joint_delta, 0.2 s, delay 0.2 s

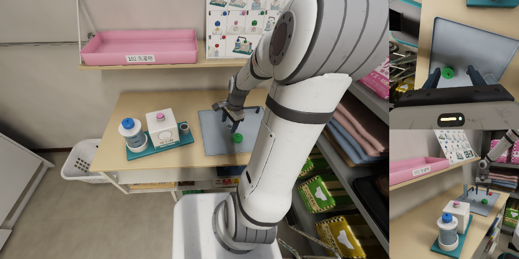R joints 6 13 126 1 41 -119, 456 -39 893, 0 1 -100, 92 38 1, 68. Torso joints 418. Camera -1 146 1443, 62 -3 -78, -5 -100 0

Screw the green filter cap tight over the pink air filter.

R588559511491426286500
